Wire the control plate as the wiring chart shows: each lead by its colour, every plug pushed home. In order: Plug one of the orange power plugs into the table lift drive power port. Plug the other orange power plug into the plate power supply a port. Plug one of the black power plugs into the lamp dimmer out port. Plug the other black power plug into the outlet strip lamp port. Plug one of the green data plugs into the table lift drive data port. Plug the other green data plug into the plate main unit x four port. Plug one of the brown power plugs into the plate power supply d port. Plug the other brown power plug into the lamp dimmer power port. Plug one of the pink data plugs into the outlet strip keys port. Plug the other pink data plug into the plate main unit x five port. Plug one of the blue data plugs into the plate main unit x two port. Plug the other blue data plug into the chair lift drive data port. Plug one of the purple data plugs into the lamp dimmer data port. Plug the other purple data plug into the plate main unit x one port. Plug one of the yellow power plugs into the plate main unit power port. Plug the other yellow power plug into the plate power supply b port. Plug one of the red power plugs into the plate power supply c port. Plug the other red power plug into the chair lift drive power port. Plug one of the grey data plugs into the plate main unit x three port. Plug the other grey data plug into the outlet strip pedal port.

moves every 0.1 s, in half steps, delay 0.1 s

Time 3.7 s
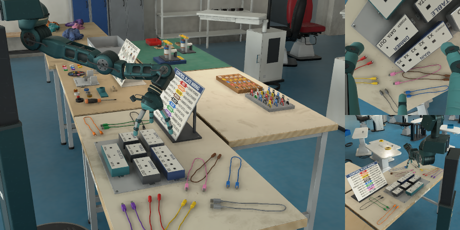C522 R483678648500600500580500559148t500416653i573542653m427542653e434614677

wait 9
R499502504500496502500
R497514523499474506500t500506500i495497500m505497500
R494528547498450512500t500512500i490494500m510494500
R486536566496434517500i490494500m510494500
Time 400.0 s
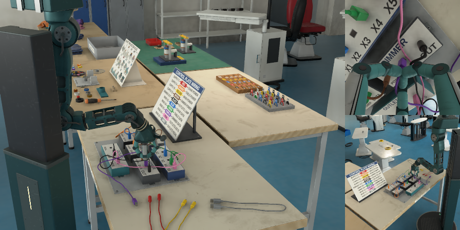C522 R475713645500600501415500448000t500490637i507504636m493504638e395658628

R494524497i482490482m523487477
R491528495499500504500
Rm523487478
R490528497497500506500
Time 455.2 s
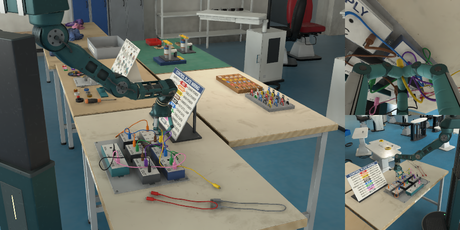C522 R491706690502598479554482418000t500492635i506503638m492505637e447632650

R499518496
R500512500
hold
hold
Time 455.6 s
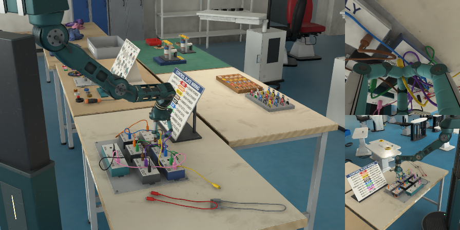C522 R490710689501598478550481416000t500492635i506503638m492505637e446633650

hold
R509482507498514498500
R517468510498530498500
R511474507500540502500
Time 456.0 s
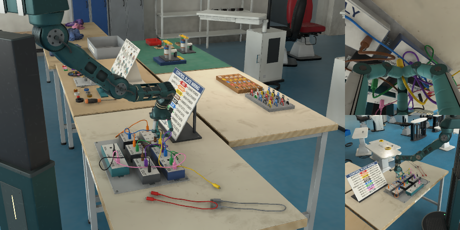C522 R491708690501597478545480413000t500492635i506503638m492505637e446632650

R499494496501544504500
R493510491501534504500
R493516489500520502500
R493518493500510500500
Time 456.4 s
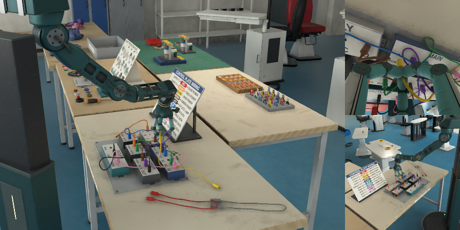C522 R491707689492597479521481404000t500492635i506503638m492505637e446634648

R498516498
R500512500
hold
hold
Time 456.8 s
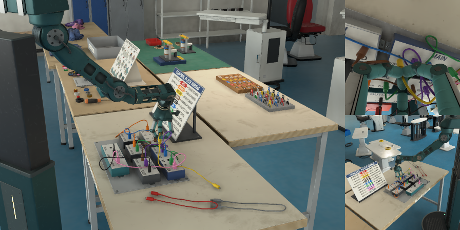C522 R490710688492597479518481404000t500492635i506503638m492505637e445635648

hold
R500504500t500506497i488493490m510494492
R500510500t500507496i486492488m512493491
R500510502m512493490
R500508502t500507495
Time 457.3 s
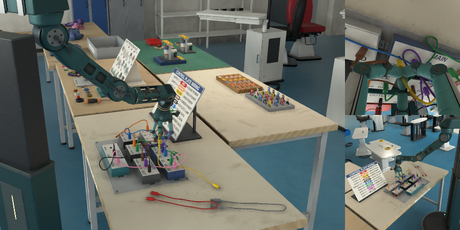C522 R490711688492597479518481404000t500492635i506503638m492505637e445634648

R500506500i486492487
R498506498502500500500
R496508497508500497500t500508495i485491487m513493489
R494508497513498494500t500509494i483490485m514492488
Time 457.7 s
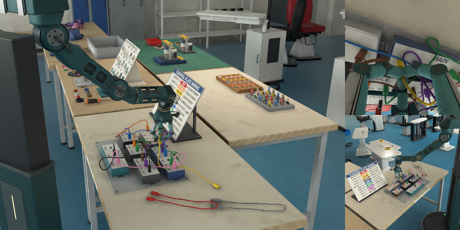C522 R491712689492598479518481403000t500492635i506503638m492505636e446634648

R493510495517498494500t500510493i482490483m516491486
R493512495519498494500t500511492i481489482m517490485
R491514495520500496500
R491514495518500496500
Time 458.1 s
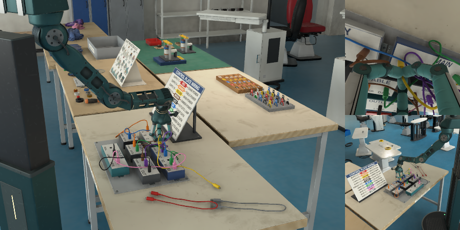C522 R490713688497600491518492402000t500492635i506503638m492505636e440641642

R494512497512500497500
hold
hold
R496516499498500502500t500512491i480488480m518490483
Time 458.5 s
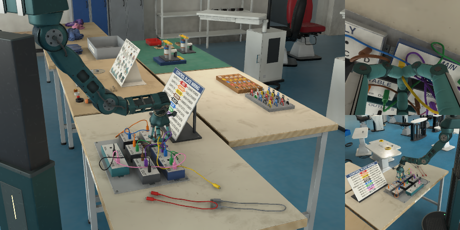C522 R489713688500600500518500402000t500492634i506503638m492505636e436644638

R494520497499500504500t500513490i478488478m519489481
R492522497497500504500
R489524495
R488526498
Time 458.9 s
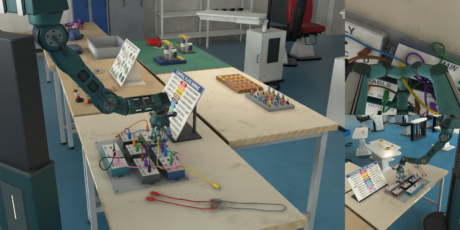C522 R489714688499600500518500402000t500492634i506503637m492505636e437644639

R488530498
hold
hold
R488532498497498506500
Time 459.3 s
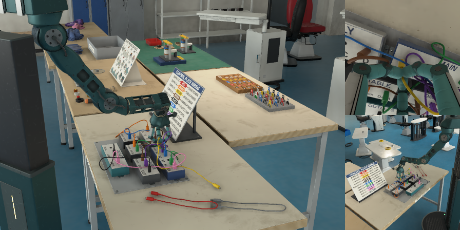C522 R489714688500600500518500402000t500492633i506503637m492505635e437644639

R486534498
hold
Rt500513492
hold
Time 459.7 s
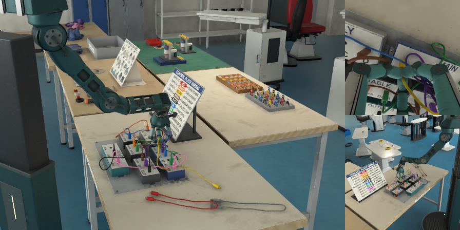C522 R489714688499600500518500402000t500492633i506503636m492505635e438643639

hold
R492516499498500502500t500511493i481489482m517490485
R498502498500500500500t500501498i493496491m507496493
R500500500t500490502i508504498m494503499
Rt500486504i513508500m489506501
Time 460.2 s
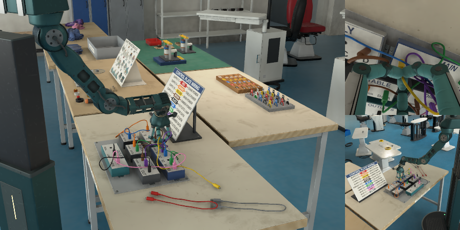C522 R489714688499600500519500402000t500492633i506503636m492505635e437644638

R500494500t500485505i515509501m488507502
R500488498t500492502i509505502
R500470498t500498500m497502501
R500452500
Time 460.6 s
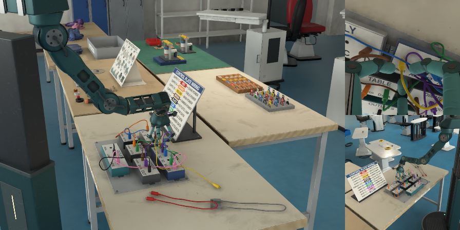C522 R489713688499600500519500402029t500477637i519511636m481511636e437644638

R500436502
R504430499500500498500t500501500
R528434496501502492500
R558444493502504482500
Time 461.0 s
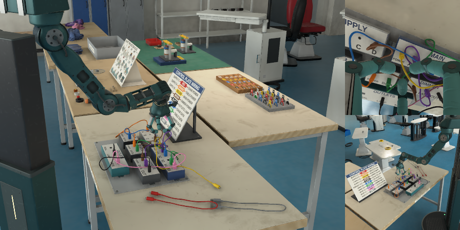C522 R490699688500600500518500402028t500478637i519511636m481511636e436645638

R587452487502508471500
R605456483502510466500
R614458479501510464500
R616458479501510462500
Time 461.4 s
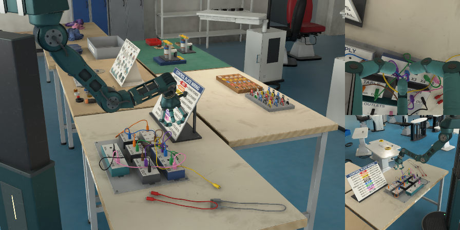C522 R510689685521598501512499401028t500478637i519511636m481511636e440642637

R614458475503512461500
R608460474503510463500
R596462476502510467500
R576468482500508472500
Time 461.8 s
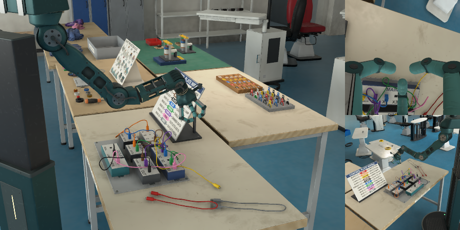C522 R534680680546589500504498400028t500478637i519511636m481511636e447638637

R543482489500504482500
R514494496
hold
hold
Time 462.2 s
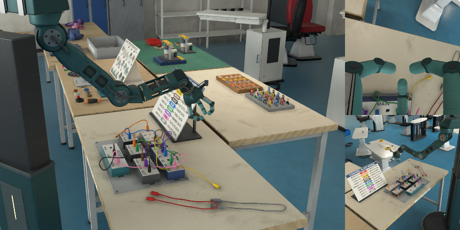C522 R542676678555584499501498400028t500478637i519511636m481511636e450635636

hold
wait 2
R498502502
hold
hold
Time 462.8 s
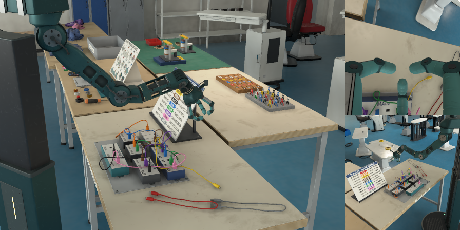C522 R542677678555584499501498400028t500478637i519511636m481511636e450635636

hold
B503500496
B514500483
R502500500 B528499464
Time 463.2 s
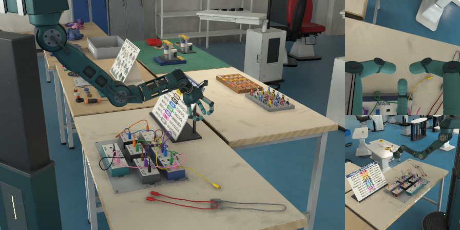C522 R542677678555584499501498400028t500478637i519511636m481511636e450636637

R506504501 B542498447
R511508505 B550497437
B553497435
B550497438
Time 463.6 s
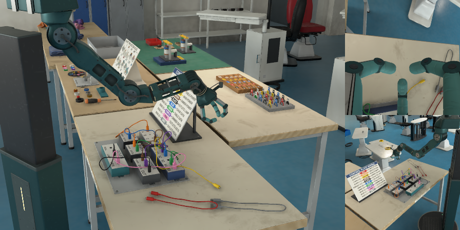C522 R560676668554584492488498401028t500478637i519511636m481511636e464636640

R498498496500502500500 B542498447
B530499462
B516499481
hold
